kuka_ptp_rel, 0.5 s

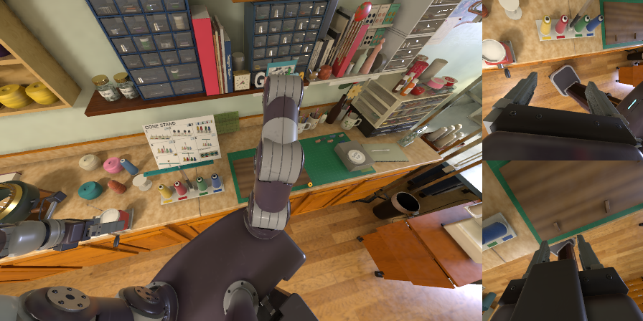R joints 45 22 35 117 5 1 -13, 265 -392 207, 5 -5 -100, -61 -79 1, 55. L joints 25 14 3 129 37 45 83, 360 223 385, 13 -42 -90, -69 -69 22, 94. Torso joints 984. Base. Head -38 56. Camera -3 -44 933, 44 -35 -83, -62 -79 0

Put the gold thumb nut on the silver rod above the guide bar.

R: PTP_REL {A1 17.08, A2 8.94, A3 1.55, A4 -12.23, A5 -7.13, A6 3.37, A7 17.52}
L: PTP_REL {A1 -0.02, A2 1.21, A3 -2.34, A4 1.22, A5 0.05, A6 -0.08, A7 -0.05}
